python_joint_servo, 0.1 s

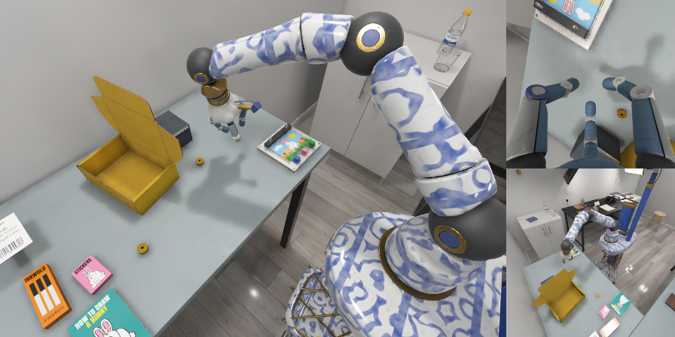R joints 27 54 46 74 -55 78 -55, 612 -97 112, -5 -31 -95, 16 93 -32, 42, tips 0 -29 147, 25 15 147, -25 14 146. Torso joints 556. Base. Camera 256 358 651, 33 -53 -78, -84 -55 2
arm.servo_j([0.477, 0.937, 0.803, 1.288, -0.958, 1.365, -0.955])
arm.gripper.move(0.042)
arm.move_thumb(0.000, -0.029, 0.147)
arm.move_index(0.025, 0.015, 0.147)
arm.move_middle(-0.025, 0.014, 0.146)
torso.move(0.556)
base.move(0.000, 0.000, 0.000)

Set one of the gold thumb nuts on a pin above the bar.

arm.servo_j([0.446, 1.052, 0.876, 1.101, -0.857, 1.354, -1.041])
